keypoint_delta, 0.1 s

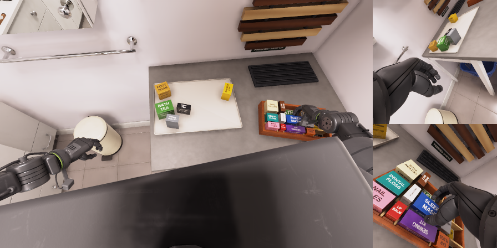R 491 648 314, 1 100 1, 16 -1 99, 41, tips 13 12 104, 20 65 105, 5 66 106, -8 36 47, -18 35 43. L -332 588 149, 4 99 9, -44 10 -89, 12, tips 13 -26 105, 20 -52 105, 6 -51 105, -9 -34 56, -18 -33 50. Base. Head -12 66. Camera 728, 0 91 41, 100 0 0

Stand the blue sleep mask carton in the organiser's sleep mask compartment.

R494476501500501487501501511t500492500i500508500m500508500r500500501l500500501 L500500500502499504498500496t500500500i500500500m500500499r500500500l500500500 B500500500 E500500
